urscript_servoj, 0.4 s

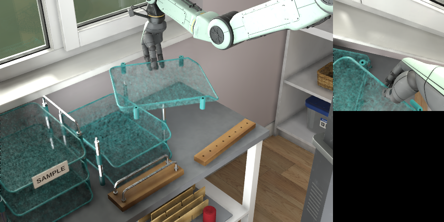R joints -23 52 50 3 -101 25, 672 299 253, -60 6 -79, 80 1 -60, 1, tips 20 42 149, 28 63 150, 6 62 149, -17 59 146. Torso joints 713. Base. Camera -743 680 1032, 79 -24 -56, -31 -95 -3
servoj([-0.3955, 0.9043, 0.8706, 0.0550, -1.7546, 0.4377])
rq_move(253)
set_thumb([0.020, 0.042, 0.149])
set_index([0.028, 0.063, 0.150])
set_middle([0.006, 0.062, 0.149])
set_ring([-0.017, 0.059, 0.146])
set_torso([0.713])
set_base([0.000, 0.000, 0.0000])

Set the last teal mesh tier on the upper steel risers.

servoj([-0.3983, 0.8155, 1.0249, 0.0560, -1.8234, 0.7458])
rq_move(255)
set_thumb([0.020, 0.060, 0.143])
set_index([0.027, 0.052, 0.146])
set_middle([0.006, 0.059, 0.148])
set_ring([-0.016, 0.057, 0.144])
set_base([0.000, 0.000, 0.0002])
